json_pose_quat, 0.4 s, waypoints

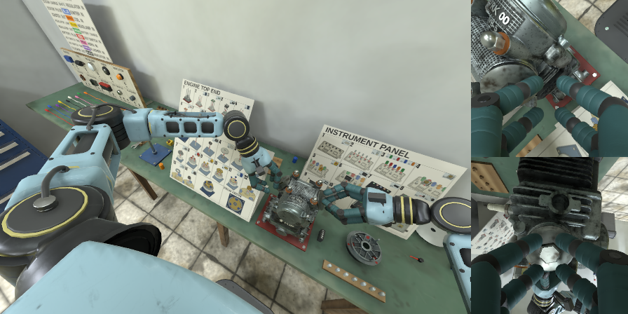R 452 -64 1016, -2 84 -54, -98 -11 -13, 12, tips 18 -14 131, 19 14 131, -19 14 131, -19 -14 131. L 429 107 996, 2 -55 -83, -69 60 -41, 12, tips 19 14 131, 19 -14 131, -19 -14 131, -19 14 131. Base. Head 31 49. Camera 120 42 1465, 56 34 -75, 52 -85 0
{"right": {"position": [0.452, -0.064, 1.016], "rotation": [0.360, -0.677, 0.560, 0.315], "gripper": 0.012, "thumb": [0.018, -0.014, 0.131], "index": [0.019, 0.014, 0.131], "middle": [-0.019, 0.014, 0.131], "ring": [-0.019, -0.014, 0.131]}, "left": {"position": [0.429, 0.107, 0.996], "rotation": [0.100, 0.356, -0.889, 0.272], "gripper": 0.012, "thumb": [0.019, 0.014, 0.131], "index": [0.019, -0.014, 0.131], "middle": [-0.019, -0.014, 0.131], "ring": [-0.019, 0.014, 0.131]}, "base": [0.000, 0.000, 0.000], "head": [0.548, 0.850]}

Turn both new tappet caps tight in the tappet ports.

{"right": {"position": [0.452, -0.058, 1.012], "rotation": [0.301, -0.573, 0.666, 0.370]}, "left": {"position": [0.431, 0.121, 1.000], "rotation": [0.099, 0.356, -0.890, 0.268], "gripper": 0.014, "index": [0.019, -0.016, 0.132]}, "base": [0.000, 0.000, -0.001]}
